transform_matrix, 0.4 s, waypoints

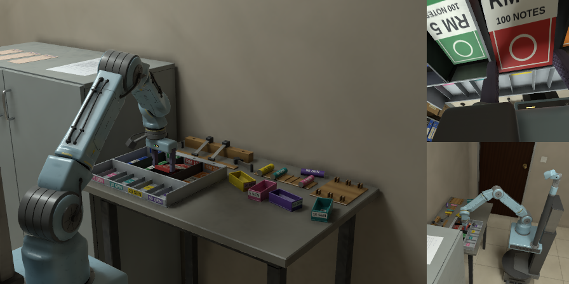R 606 209 64, 0 0 -100, -1 -100 0, 64. Base. Camera -616 -1030 724, 73 60 -32, 63 -78 -1
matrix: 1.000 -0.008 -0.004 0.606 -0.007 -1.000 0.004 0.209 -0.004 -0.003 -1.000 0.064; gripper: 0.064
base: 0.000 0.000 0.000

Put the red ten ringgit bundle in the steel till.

matrix: 1.000 0.001 0.003 0.606 0.001 -1.000 0.003 0.209 0.003 -0.003 -1.000 0.058; gripper: 0.055
